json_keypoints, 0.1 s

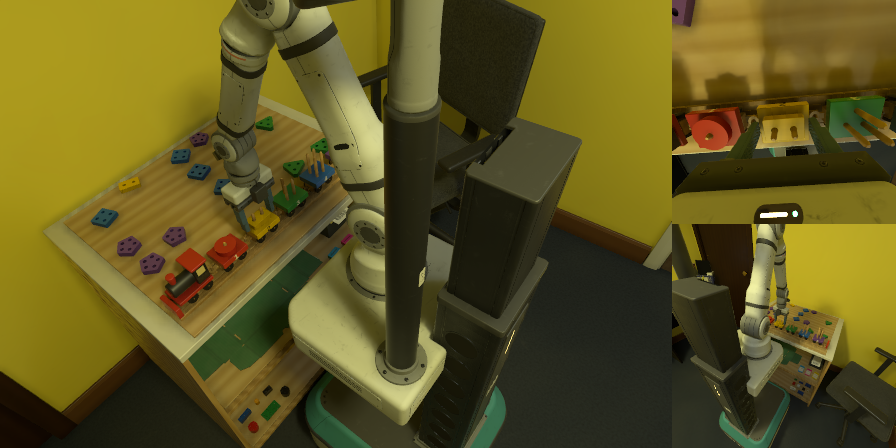R 397 45 837, 0 0 -100, -1 -100 0, 69. Base. Camera -268 459 1620, 47 -48 -74, -77 -63 -9
{"arm": {"points": [397.7, 45.1, 957.3, 397.5, 90.2, 837.5, 396.9, 0.7, 837.2]}, "base": [0.0, 0.0, 0.000]}

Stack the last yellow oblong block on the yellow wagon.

{"arm": {"points": [406.4, 46.9, 973.4, 406.8, 91.9, 853.5, 405.8, 2.5, 853.3]}}
